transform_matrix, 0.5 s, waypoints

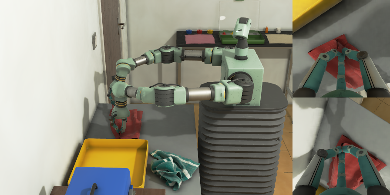R 717 -126 868, 29 0 -96, -96 1 -29, 2, tips 0 -6 146, 8 6 146, -9 7 146. L 639 151 848, 7 0 -100, 100 6 7, 0, tips 0 10 147, 3 -4 147, -7 -4 146. Base. Camera 342 1838 1891, 8 -89 -45, -100 -8 -2
right matrix: -0.014 -0.957 0.288 0.717 -1.000 0.013 -0.003 -0.126 -0.001 -0.288 -0.957 0.868; gripper: 0.002; thumb: 0.000 -0.006 0.146; index: 0.008 0.006 0.146; middle: -0.009 0.007 0.146
left matrix: -0.062 0.996 0.069 0.639 0.998 0.062 0.003 0.151 -0.002 0.069 -0.998 0.848; gripper: 0.000; thumb: 0.000 0.010 0.147; index: 0.003 -0.004 0.147; middle: -0.007 -0.004 0.146
base: 0.000 0.000 0.000

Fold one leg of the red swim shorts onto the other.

right matrix: -0.014 -0.956 0.291 0.717 -1.000 0.014 -0.003 -0.125 -0.001 -0.292 -0.957 0.867; gripper: 0.036; thumb: 0.000 0.022 0.126; index: -0.025 -0.014 0.116; middle: 0.024 -0.014 0.116
left matrix: -0.070 0.995 0.070 0.640 0.998 0.070 0.003 0.151 -0.002 0.070 -0.998 0.846; gripper: 0.040; thumb: 0.000 -0.019 0.127; index: -0.031 0.018 0.112; middle: 0.026 0.015 0.115
